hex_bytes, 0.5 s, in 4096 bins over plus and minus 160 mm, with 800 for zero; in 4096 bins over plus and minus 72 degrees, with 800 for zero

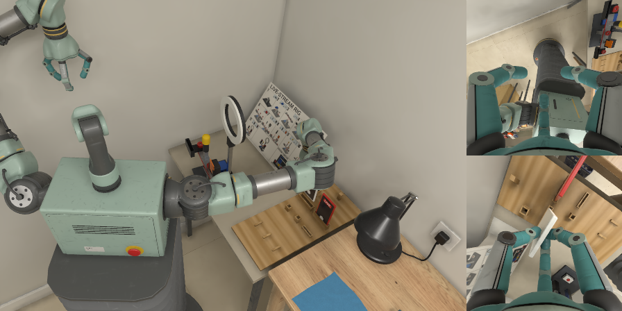R 383 1129 958, 25 97 -6, -83 18 -52, 4, tips 0 -14 146, 7 5 144, -5 5 145. L -444 689 918, 0 100 -1, 72 1 69, 59, tips 0 38 139, 32 -19 139, -32 -19 139. Base. Camera 1340, 4 73 68, 100 -6 0

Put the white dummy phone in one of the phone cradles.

7F3A3829C7F5807815FFF800800800800800800800800800800800800800800800953800800800800800800800800800800800800
